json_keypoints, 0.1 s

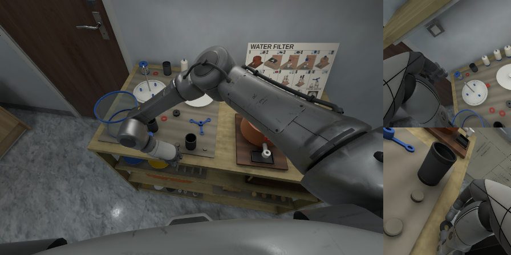R 421 56 4, 0 0 -100, -26 -97 0, 9, tips 17 33 122, 18 68 124, 7 47 80, -11 44 71. L 568 135 554, 0 0 -100, -100 0 0, 104, tips 9 10 133, 25 -112 135, 6 -113 135, -11 -113 131. Base. Head -6 55. Camera 127 -5 669, 56 -6 -83, -10 -100 0
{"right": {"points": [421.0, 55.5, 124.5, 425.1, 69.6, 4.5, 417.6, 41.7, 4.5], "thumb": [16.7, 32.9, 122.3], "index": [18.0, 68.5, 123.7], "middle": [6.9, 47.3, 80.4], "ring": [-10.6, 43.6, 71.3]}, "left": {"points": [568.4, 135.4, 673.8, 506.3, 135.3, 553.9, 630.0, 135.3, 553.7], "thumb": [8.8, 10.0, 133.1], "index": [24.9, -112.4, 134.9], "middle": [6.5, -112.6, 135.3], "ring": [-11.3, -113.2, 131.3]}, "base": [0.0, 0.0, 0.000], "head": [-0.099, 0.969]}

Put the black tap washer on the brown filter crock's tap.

{"right": {"points": [420.9, 55.5, 127.1, 423.8, 65.4, 7.1, 418.7, 46.0, 7.0], "thumb": [16.7, 37.5, 121.1], "index": [19.0, 64.0, 121.6], "middle": [6.9, 47.3, 76.4], "ring": [-10.6, 43.6, 68.8]}, "left": {"points": [568.5, 135.4, 673.8, 506.5, 135.5, 553.9, 630.2, 135.5, 553.7]}, "head": [-0.100, 0.967]}
